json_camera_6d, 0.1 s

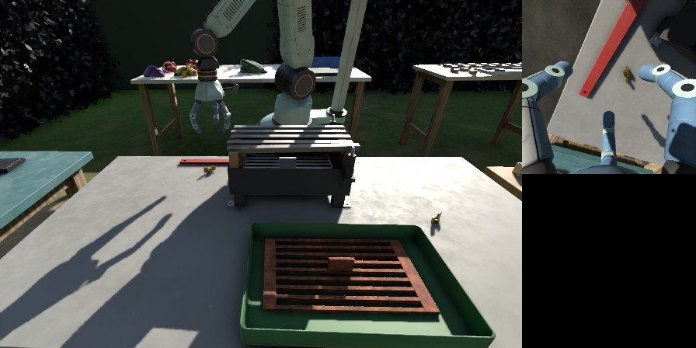R -161 -161 896, 2 87 50, -4 50 -87, 87, tips 0 -57 147, 42 24 147, -43 24 147. Base. Camera 451, -2 -87 -50
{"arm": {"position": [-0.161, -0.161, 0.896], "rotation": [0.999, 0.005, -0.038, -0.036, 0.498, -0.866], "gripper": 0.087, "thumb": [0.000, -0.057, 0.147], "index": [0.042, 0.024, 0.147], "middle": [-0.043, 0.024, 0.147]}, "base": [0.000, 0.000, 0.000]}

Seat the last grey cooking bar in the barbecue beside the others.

{"arm": {"position": [-0.155, -0.190, 0.872], "rotation": [0.999, 0.002, -0.040, -0.036, 0.500, -0.865], "gripper": 0.069, "thumb": [0.000, -0.049, 0.147], "index": [0.032, 0.018, 0.147], "middle": [-0.033, 0.018, 0.147]}, "base": [0.000, 0.000, 0.000]}
